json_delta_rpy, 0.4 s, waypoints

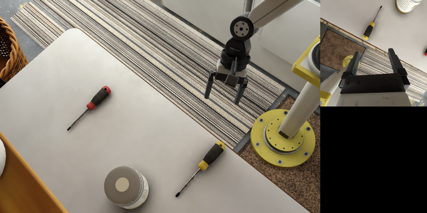R 437 -146 206, 57 16 -81, 53 -82 22, 68. Camera 719 50 927, -20 -38 -90, -68 72 -15

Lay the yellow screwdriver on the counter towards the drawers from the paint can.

{"arm": {"position": {"x": 68.6, "y": 31.1, "z": -94.4}, "rotation": {"roll": 12.3, "pitch": -1.1, "yaw": -22.5}}}
